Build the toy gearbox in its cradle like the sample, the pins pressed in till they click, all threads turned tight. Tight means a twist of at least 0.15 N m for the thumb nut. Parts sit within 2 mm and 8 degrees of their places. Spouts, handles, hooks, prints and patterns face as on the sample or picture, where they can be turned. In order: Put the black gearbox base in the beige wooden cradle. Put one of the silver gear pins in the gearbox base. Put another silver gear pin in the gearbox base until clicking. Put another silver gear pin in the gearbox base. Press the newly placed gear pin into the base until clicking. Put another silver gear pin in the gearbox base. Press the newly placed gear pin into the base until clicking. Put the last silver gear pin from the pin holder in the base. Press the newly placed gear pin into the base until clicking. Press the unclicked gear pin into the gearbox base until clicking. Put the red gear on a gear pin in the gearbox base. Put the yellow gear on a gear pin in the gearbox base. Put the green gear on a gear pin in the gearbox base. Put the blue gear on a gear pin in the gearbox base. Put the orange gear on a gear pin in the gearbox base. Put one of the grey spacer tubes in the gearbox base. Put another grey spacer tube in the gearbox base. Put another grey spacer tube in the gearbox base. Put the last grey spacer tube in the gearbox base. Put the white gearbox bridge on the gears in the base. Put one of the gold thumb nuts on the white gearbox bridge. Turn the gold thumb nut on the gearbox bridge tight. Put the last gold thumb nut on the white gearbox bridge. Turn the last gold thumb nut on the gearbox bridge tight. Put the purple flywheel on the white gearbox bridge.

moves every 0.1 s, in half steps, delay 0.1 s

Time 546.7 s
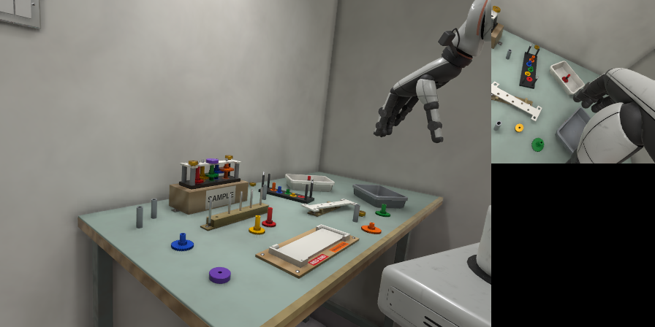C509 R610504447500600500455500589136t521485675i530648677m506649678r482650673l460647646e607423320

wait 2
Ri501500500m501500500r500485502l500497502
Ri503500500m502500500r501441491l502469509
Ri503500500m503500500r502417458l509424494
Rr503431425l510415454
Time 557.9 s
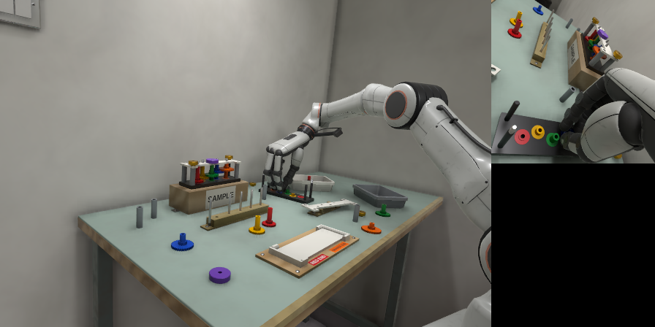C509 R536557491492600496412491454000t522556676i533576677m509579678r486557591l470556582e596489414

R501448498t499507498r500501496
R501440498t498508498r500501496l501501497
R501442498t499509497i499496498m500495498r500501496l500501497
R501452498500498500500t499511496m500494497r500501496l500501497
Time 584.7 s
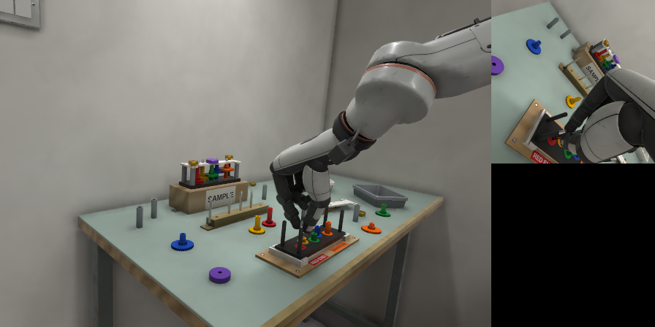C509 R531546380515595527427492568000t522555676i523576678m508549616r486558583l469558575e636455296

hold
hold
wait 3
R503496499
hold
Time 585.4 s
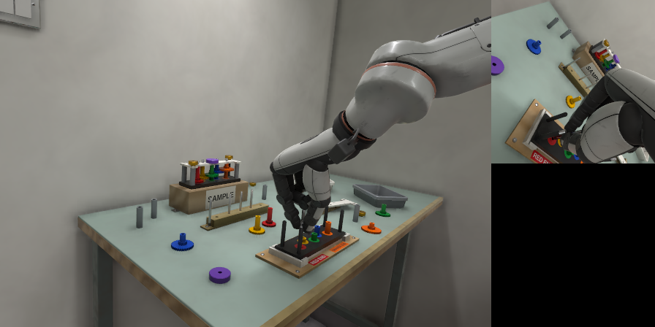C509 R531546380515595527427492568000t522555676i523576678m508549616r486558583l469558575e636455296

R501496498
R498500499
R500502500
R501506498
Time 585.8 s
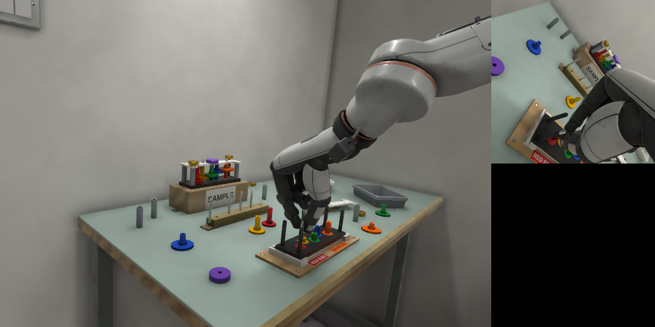C509 R531546380515595527427492568000t522555676i523576678m508549616r486558583l469558575e636455296

R503508499
R503510499
R502498501
hold
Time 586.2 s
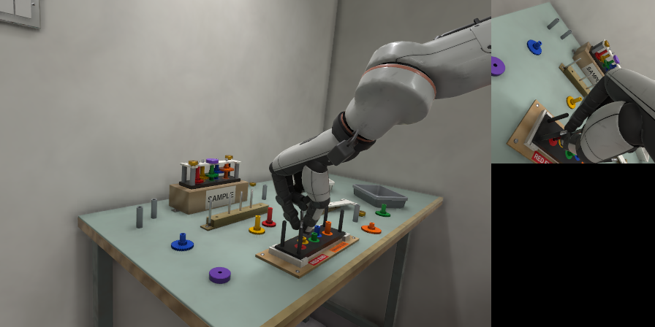C509 R531547379515595527427492568000t521555676i523576678m508549616r486558583l469558575e636455296

hold
hold
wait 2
R502498501
R502496501
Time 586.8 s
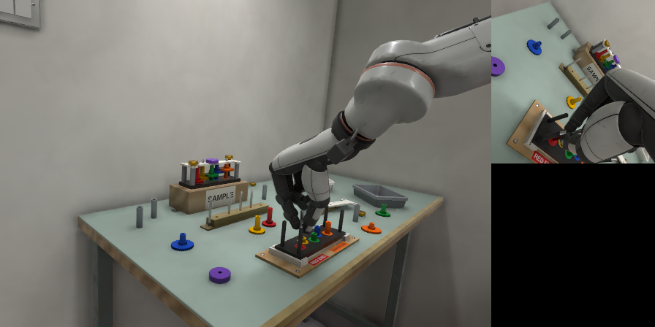C509 R531547380516595527427493568000t522555676i523576678m508549616r486558583l469558575e636455296

R504496500
R506496496
R506500496
R505504498
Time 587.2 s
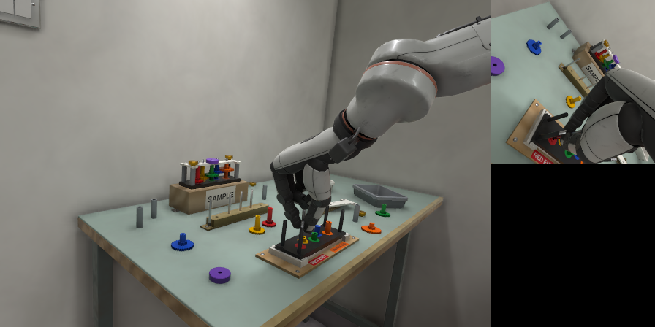C509 R531546379515595527427492568000t522555676i523576678m508549616r486558583l469558575e637456296

R503506499
R503508499
R502510501
R503498499
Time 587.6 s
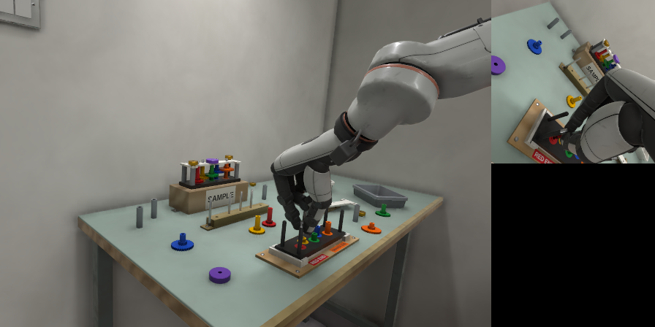C509 R532547379515595527427492568000t522555676i523576678m508549616r486558583l469558575e637456296

hold
hold
hold
hold
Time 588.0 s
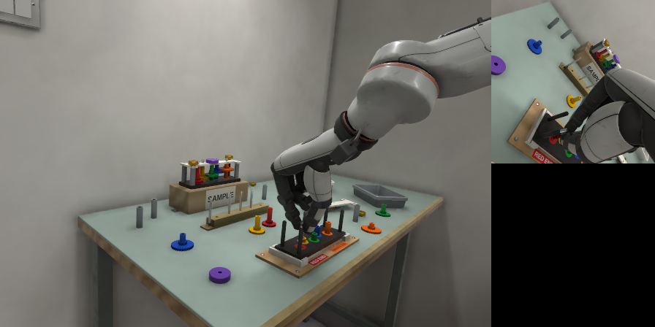C509 R532547379515595527427492568000t522555676i523576678m508549616r486558583l469558575e637456296

hold
R504498500
hold
R503496499
R498496499
R496498498
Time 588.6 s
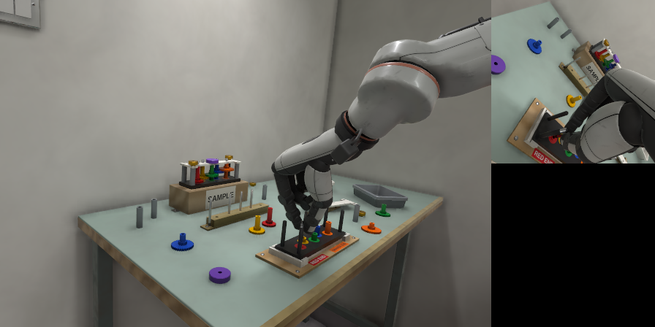C509 R532546379515595527427492568000t522555676i523576678m508549616r486558583l469558575e637456296

R498504499
R503506499
R503508499
R502498501
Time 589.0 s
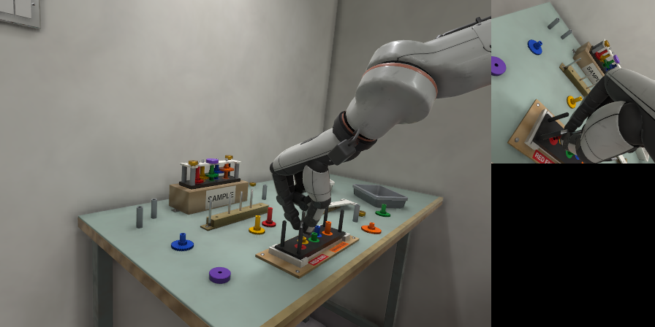C509 R531547379515595527427492568000t522555676i523576678m508549616r486558583l469558575e637455296

R503498499
hold
hold
hold
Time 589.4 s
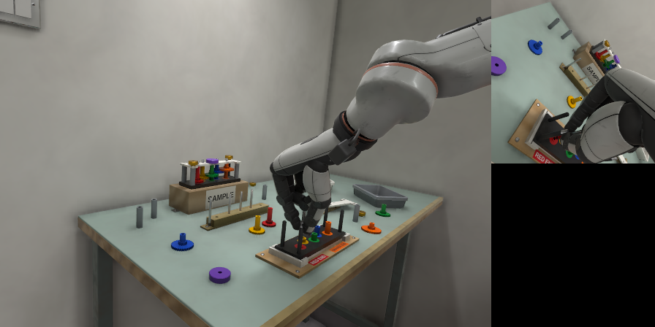C509 R531547379515595527427492568000t522555676i523576678m508549616r486558583l469558575e637456296

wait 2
R501498498
R500496500
R503496504
R505496504
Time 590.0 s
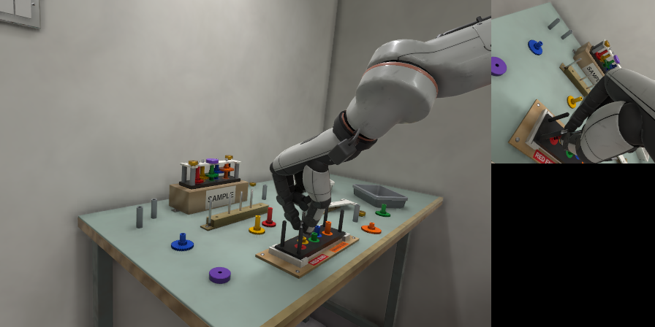C509 R531546379516595527427492568000t522555676i523576678m508549616r486558583l469558575e637456296

R505500503
R504504502
R502506501
R502510501
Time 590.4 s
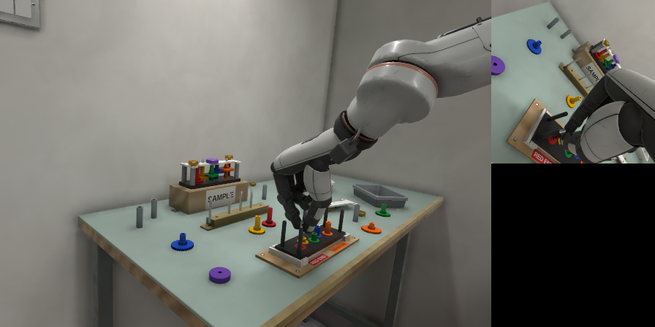C509 R532546379515595527427492568000t522555676i523576678m508549616r486558583l469558575e637455296

R502498501
hold
hold
R503500499
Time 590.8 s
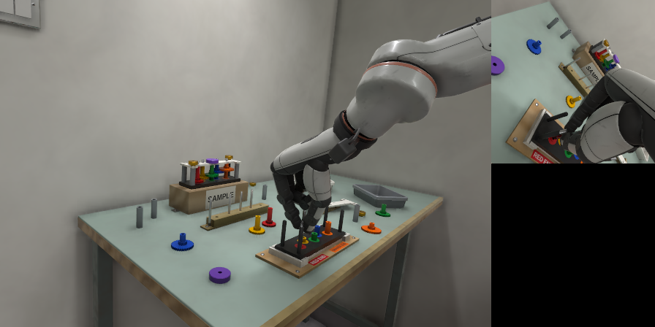C509 R531546380516595527427492568000t522555676i523576678m508549616r486558583l469558575e637456296

hold
hold
R504498502
R504496502
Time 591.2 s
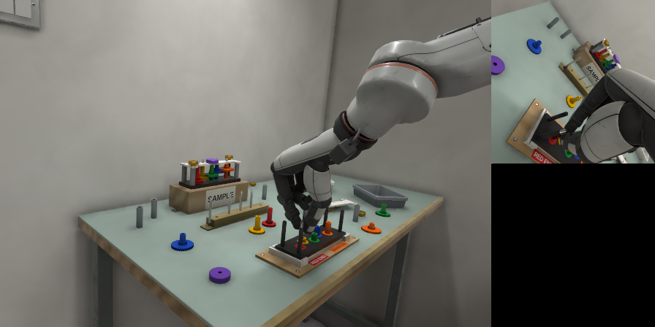C509 R532547379515595527427492568000t522555676i523576678m508549616r486558583l469558575e637456296

R502496501
R497496501
R495498502
R497502501
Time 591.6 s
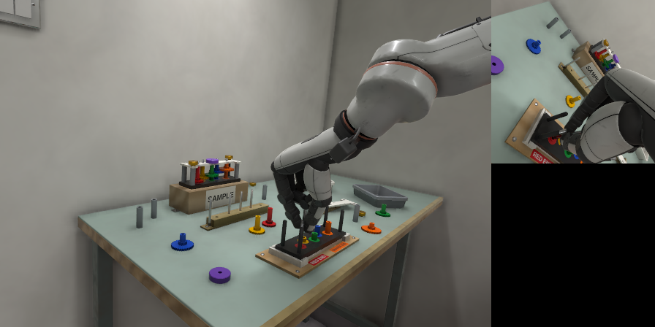C509 R531546380515595527427492568000t522555676i523576678m508549616r486558583l469558575e636455296

R500504500
R502506501
R503508499
R502498501
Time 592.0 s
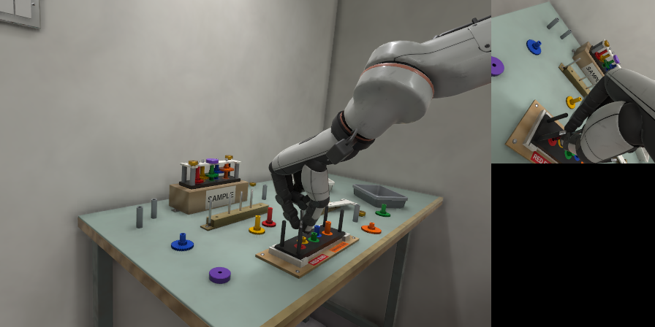C509 R531547380515595527427492568000t522555676i523576678m508549616r486558583l469558575e636455296

R501498503
hold
hold
hold
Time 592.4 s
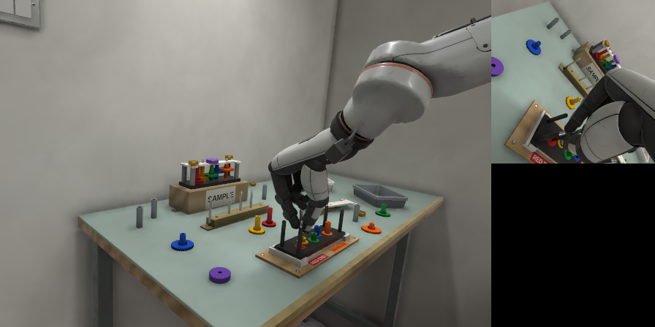C509 R531547380516595527427493568000t522555676i523576678m508549616r486558583l469558575e635455297

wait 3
R502498501
R504496497
R508496493
R509498491
R507500495
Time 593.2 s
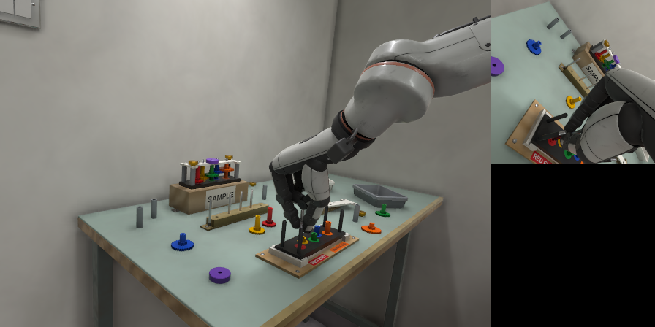C509 R531546380516595527427493568000t522555676i523576678m508549616r486558583l469558575e636455296

R504506497
R503508499
R503508499
R502498501500500500500
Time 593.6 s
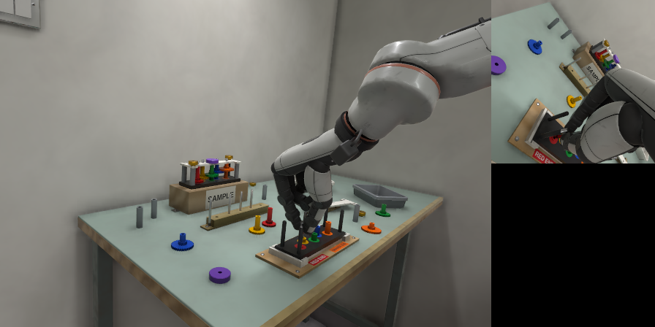C509 R532547379515595527427492568000t522555676i523576678m508549616r486558583l469558575e637456296

hold
hold
hold
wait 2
R502500501
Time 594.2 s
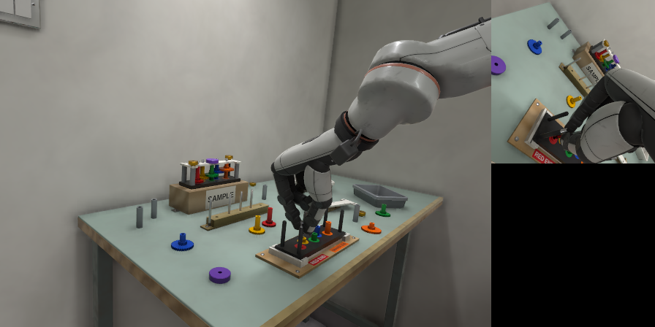C509 R532546379515595527427492568000t522555676i523576678m508549616r486558583l469558575e637456296

R500502504
R499502506
R502502505
R503500504
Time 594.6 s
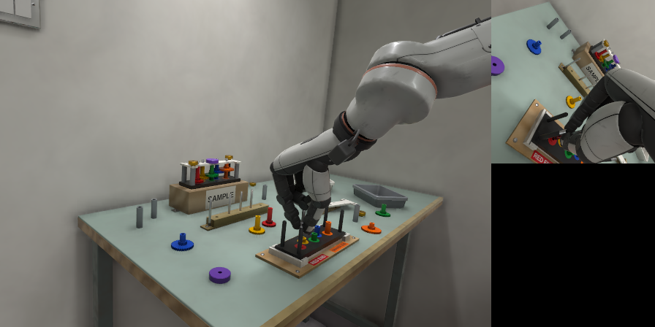C509 R531547380515595527427492568000t522555676i523576678m508549616r486558583l469558575e636455296

R502496501
R502494501
R502492501
R501494498
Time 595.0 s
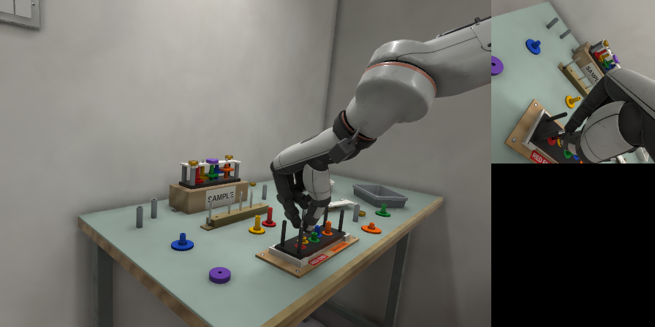C509 R531546380515595527427492568000t522555676i523576678m508549616r486558583l469558575e636455296

R500496496
R501498494
hold
hold
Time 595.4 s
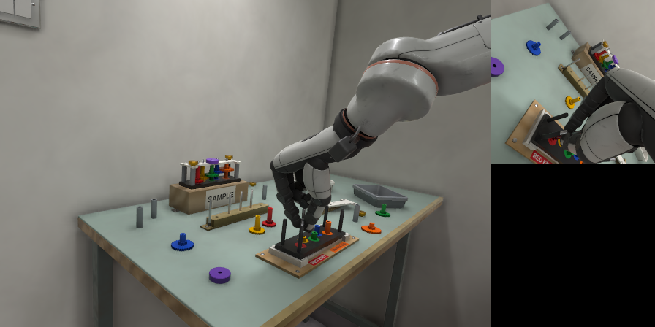C509 R531546379515595527427492568000t522555676i523576678m508549616r486558583l469558575e637456296

hold
R503494499
R501492498
R502492496
R502496496
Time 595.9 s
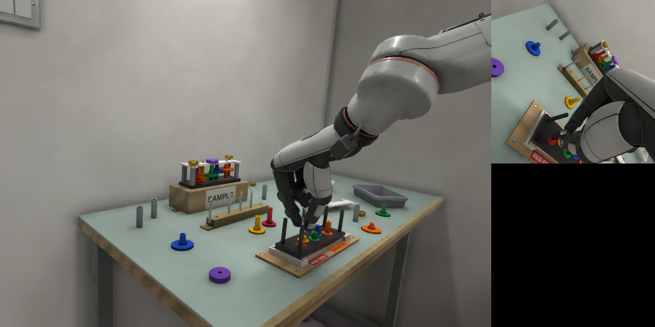C509 R531545379515595527427492568000t522555676i523576678m508549616r486558583l469558575e637456296

hold
hold
R500500500
R500502500
R500506500
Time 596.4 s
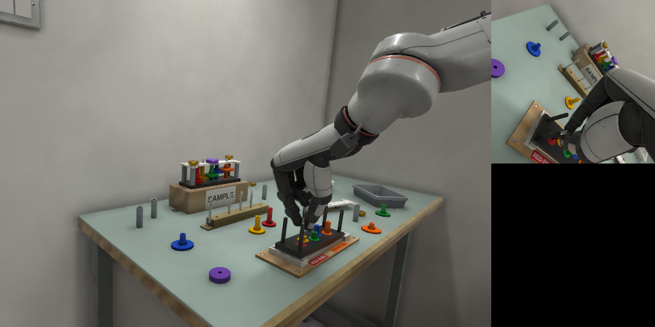C509 R531545379515595527427492568000t522555676i523576678m508549616r486558583l469558575e637456296

R502508501
R503510504
R502498501
hold
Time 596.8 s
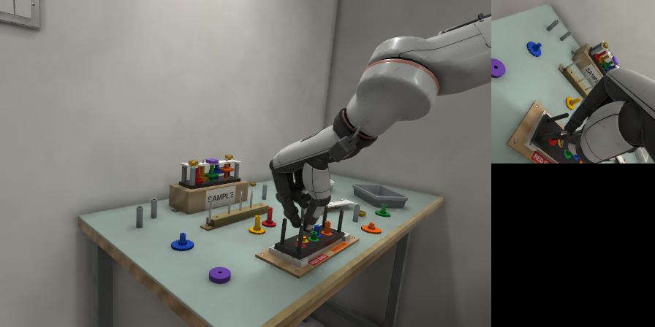C509 R531546379515595528427492568000t521555676i523576678m508549616r486558583l469558575e637455296

hold
R504500502
hold
hold
